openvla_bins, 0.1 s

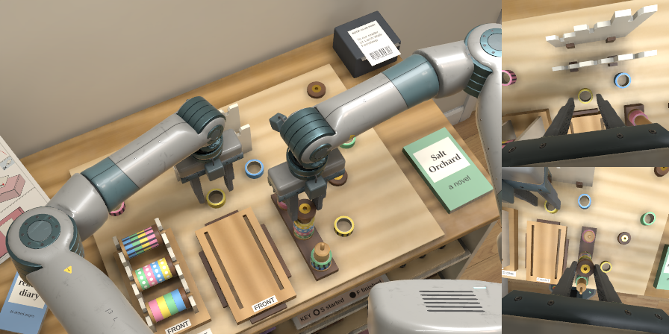R 104 78 1267, 5 50 87, 91 -39 17, 42. L -76 48 1376, 5 49 87, 90 -39 17, 54. Base. Camera 1279, -5 -49 -87

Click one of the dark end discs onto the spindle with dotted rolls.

128 130 133 128 128 128 54 128 128 128 128 128 128 108 128 128 128
